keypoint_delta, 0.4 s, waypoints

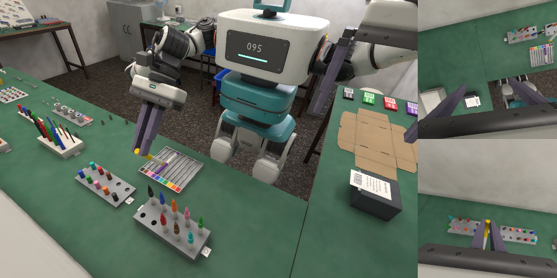R -156 343 359, -31 80 -51, -86 0 51, 14. L 270 190 287, 0 100 0, -82 0 57, 128. Base. Camera 604, 2 65 76, 100 -3 0

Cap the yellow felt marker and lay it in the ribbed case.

R495551501536543590560543575 L500500500 B500500500
